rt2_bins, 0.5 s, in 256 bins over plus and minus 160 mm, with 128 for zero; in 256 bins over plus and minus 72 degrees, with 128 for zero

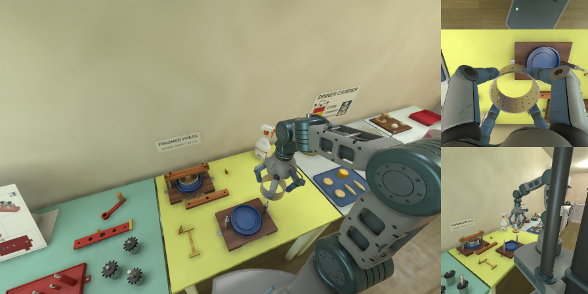R 448 -26 941, 1 -1 -100, 37 93 0, 90, tips 0 -54 157, 54 0 157, 0 55 157, -55 0 157. Base. Camera 23 166 1520, 74 3 -68, 4 -100 0

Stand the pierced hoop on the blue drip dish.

0 86 192 88 128 128 128 135 128 128 128 128 128 128 128 128 128 128 128 128 128 128 128
